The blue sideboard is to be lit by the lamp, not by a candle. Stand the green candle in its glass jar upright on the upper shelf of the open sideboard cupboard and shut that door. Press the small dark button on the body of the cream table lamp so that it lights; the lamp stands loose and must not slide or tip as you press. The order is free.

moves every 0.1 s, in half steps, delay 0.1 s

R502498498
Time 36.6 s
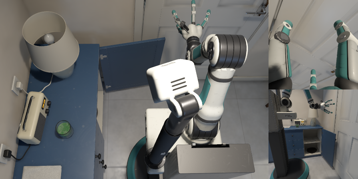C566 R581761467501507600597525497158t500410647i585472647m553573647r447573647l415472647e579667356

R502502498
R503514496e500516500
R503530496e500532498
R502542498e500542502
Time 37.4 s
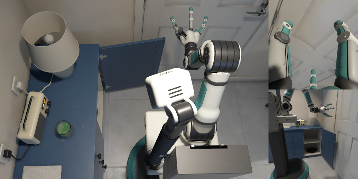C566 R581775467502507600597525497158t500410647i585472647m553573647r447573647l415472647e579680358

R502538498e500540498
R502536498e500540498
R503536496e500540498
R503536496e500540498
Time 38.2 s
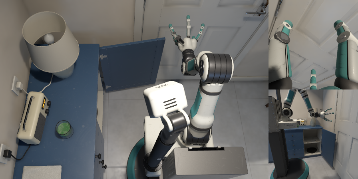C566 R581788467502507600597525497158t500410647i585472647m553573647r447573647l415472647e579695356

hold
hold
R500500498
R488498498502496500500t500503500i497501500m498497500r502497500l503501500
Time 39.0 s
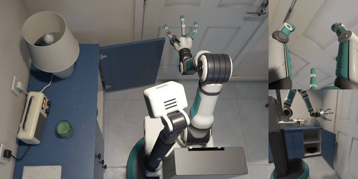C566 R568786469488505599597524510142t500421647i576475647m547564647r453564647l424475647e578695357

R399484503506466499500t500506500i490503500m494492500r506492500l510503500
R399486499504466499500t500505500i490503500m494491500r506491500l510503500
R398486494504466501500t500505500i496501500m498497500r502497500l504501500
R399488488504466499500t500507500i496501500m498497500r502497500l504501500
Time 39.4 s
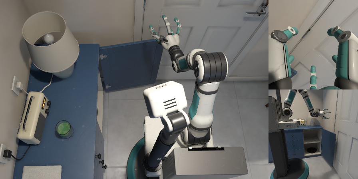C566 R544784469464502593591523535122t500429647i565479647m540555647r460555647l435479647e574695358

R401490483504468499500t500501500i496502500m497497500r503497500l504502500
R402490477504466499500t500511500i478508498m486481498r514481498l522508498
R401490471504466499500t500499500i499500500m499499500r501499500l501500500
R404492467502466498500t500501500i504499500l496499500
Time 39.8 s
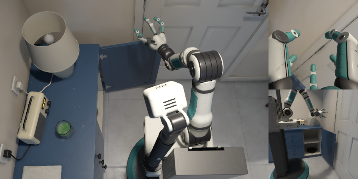C566 R521782464442500582580520556100t500437647i553483647m532545647r468545647l447483647e570696359

R406494463502466498500t500500499i507498500m505506500r495506500l493498500
R409496460503466496500t500501500i504499500m502503500r498503500l496499500
R409498456503466496500
R412500450501466496500t500499500
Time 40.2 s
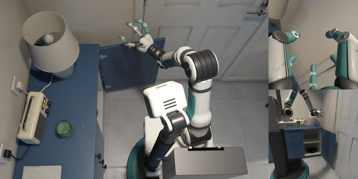C566 R499781455424500565564517575112t500435647i561480647m538552647r462552647l439480647e566697360

R413500444501466494500
R417502441501466494500
R419504439501464494500
R422506435501464492500
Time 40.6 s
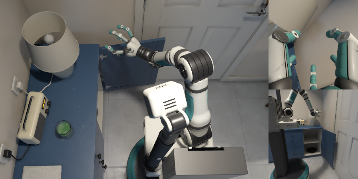C566 R480782442410504543543515589113t500435647i562480647m538552647r462552647l438480647e562698360

R424508431503466492500
R429512426501466492500
R431514424501466490500
R436514423504466488500
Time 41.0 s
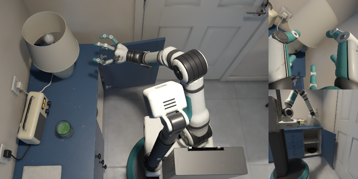C566 R463786426402510519520511597113t500435647i562480647m538552647r462552647l438480647e557699360

R438516419504466486500
R443520416504466486500
R447524414504466484500
R453526415506466483500
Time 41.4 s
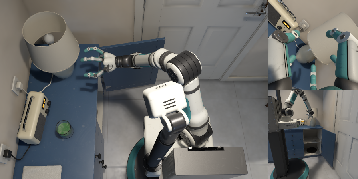C566 R449791407402521495496507600113t500435647i562480647m538552647r462552647l438480647e552700359

R457526416508466483500
R461528416508468483500
R464530419510470483500
R468532419513470481500
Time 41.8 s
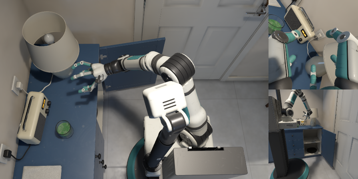C566 R440798388410534474473503596113t500435647i562480647m538552647r462552647l438480647e546701357

R472532422513470481500
R476532426515470482500
R477532428519472482500
R479532431520474485500
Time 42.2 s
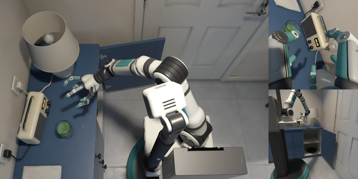C566 R434806372423550460452497588113t500435647i562480647m538552647r462552647l438480647e540703353

R480532435520474485500
R480530439522474485500
R479530443524474487500
R481528445526476489500
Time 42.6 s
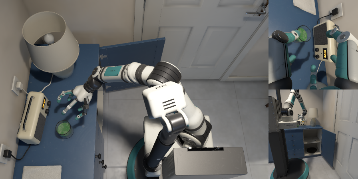C566 R429815357440567456433488573113t500435647i562480647m538552647r462552647l438480647e535705349

R481526447527476492500
R482520455525480493500
R484514466519486496500
R493506479510492497500
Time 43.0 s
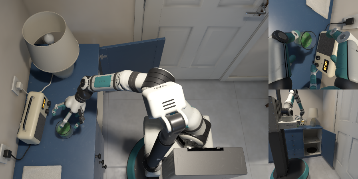C566 R425819349448576460424480562113t500435647i562480647m538552647r462552647l438480647e530706344

R499500492504496499500
hold
hold
hold
hold
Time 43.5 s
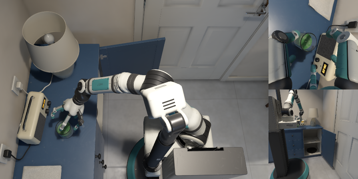C566 R425820348449577461423480560113t500435647i562480647m538552647r462552647l438480647e530706344

R504498499
hold
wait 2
R497514494
R487532488
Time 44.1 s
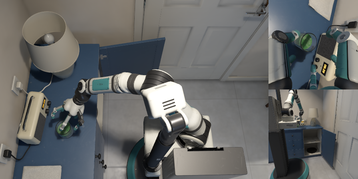C566 R425820347449577461423480560113t500435647i562480647m538552647r462552647l438480647e529706344

R480550481
R479560479
R484560482
R491554491
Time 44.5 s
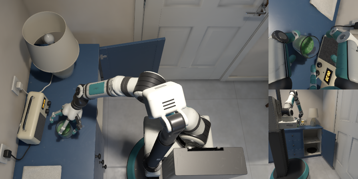C566 R421832343450577461423480560113t500435647i562480647m538552647r462552647l438480647e521713344

R499546494
R501538496
R500528500
R502518500
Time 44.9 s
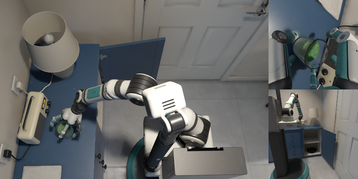C566 R420842342449577461423480560113t500435647i562480647m538552647r462552647l438480647e516718346

hold
hold
hold
Rt500504500i498501500m499498500r501498500l502501500
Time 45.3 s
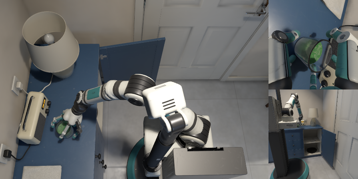C566 R420843343449577461423480560113t500435647i562480647m538552647r462552647l438480647e516719346

Rt500508500i494502500m497495500r503495500l506502500
Rt500511500i491503500m495493500r505493500l509503500
Rt500509500i489503500m493491500r507491500l511503500
Rt500509500i489503500m493491500r507491500l511503500
Rt500509500i493502500m493491500r507491500l499499500
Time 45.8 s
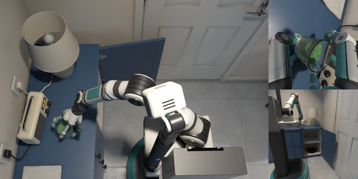C566 R420843343449577461423480560093t500446647i553483647m533545647r468544647l446483647e516719346

R502500500t500511499i501500499m500501499r507491499l498499499
R504500501498500500500t500501499i496501499m498497499r501498499l504501499
Rt500503498i488504497m493490497r504494497l514505498
Rt500509497i479507495m487481495r508487495l521507496
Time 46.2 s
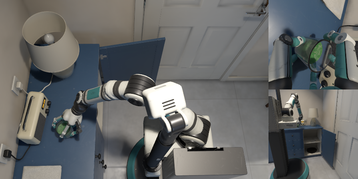C566 R420844343450577460423480560082t500453646i552483647m532544647r473538647l446482647e516719346

Rt500513497i476509495m485479495r511484495l523508496
Rm486481495
Rm487481495
R502500500r510486495
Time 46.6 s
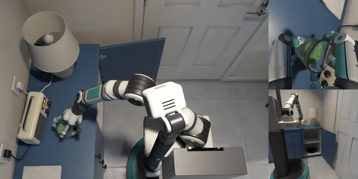C566 R420843343450577460423480560078t500455646i550483646m530542646r474536646l448483646e516719346

Rm488481495
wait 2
R502488500
R502474500
R502458500i480510496
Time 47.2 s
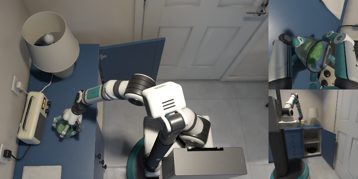C566 R420842343450577460423481560078t500454646i549483646m529542646r474536646l449483646e517718346

R502448498
R502452498
R502466500m490481496
R502482500
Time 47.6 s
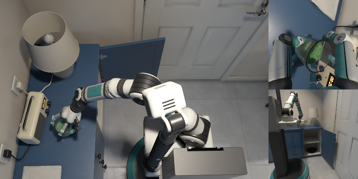C566 R420833343450577460423481560078t500454646i549483646m529542646r473536646l449483646e521713344

hold
hold
Ri480510495m491480495r512487495l521507495
R506496501
R527496508500502500500
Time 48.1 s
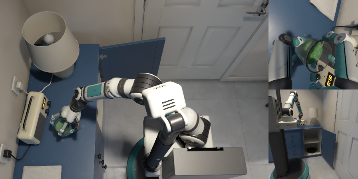C566 R420832343450577460423481560078t500454646i549483646m529542646r474536646l449483646e521713344

R552496517500504500500
R579496529500506500500
R596496535502508500500
R604496538502508500500
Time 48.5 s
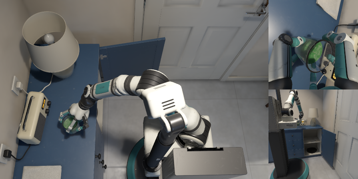C566 R435832349448577463426480564078t500454646i549483646m529542646r474536646l449483646e530707346

R604498538500508500500i480511496
R604498538500508498500
R604500536500508498500
R604506538500508498500i480512495
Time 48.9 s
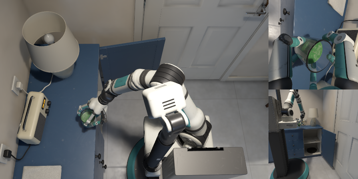C566 R458832357446577467430480568078t500454646i550483646m529542646r474536646l449483646e542700348

R599516542500508498500
R588534548500508498500
R578550551500510498500m492479495l520506496
R560570550500510498500
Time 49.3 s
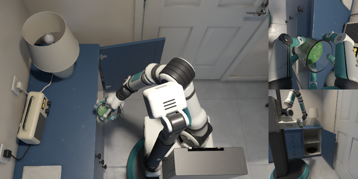C566 R477840367444577470434481573078t500454646i550483646m530542646r474536646l449483646e546700355

R540582550500510500500
R522590547500510498500
R510594546502510498500
R502596543502510498500
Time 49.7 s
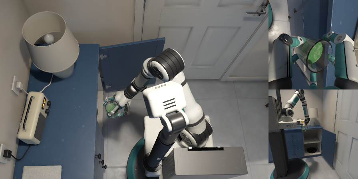C566 R482860378443578474440481578078t500454646i550483646m530541646r474536646l449483646e538714371

R499596540502510500500
R499596540502508500500
R499596540500510498500
R499594540500510498500
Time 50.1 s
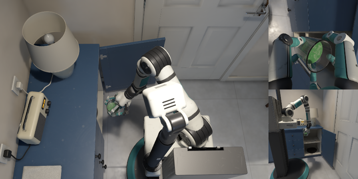C566 R482882388442578478445481581078t500454646i550483646m530541646r474536646l449483646e531733385

R499594540502510500500i479513495r512488495
R497594540502508500500
R493594539502508500500
R483590540502510498500
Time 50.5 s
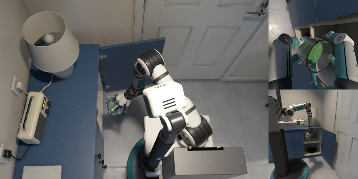C566 R480904397440578482450481585078t500454646i550483646m530542646r474536646l449483646e528755394

R469584538500510498500
R449574532500508500500
R434562525502508500500
R419542519502508500500
